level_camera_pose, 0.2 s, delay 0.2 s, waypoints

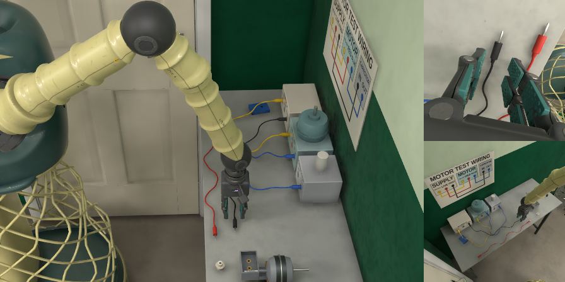R 69 1272 1041, 1 100 0, -100 1 0, 36. Camera 1323, 0 69 73, 100 0 0
R517818510501600500400501500036

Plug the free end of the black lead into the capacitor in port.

R518821511501600500400501500020
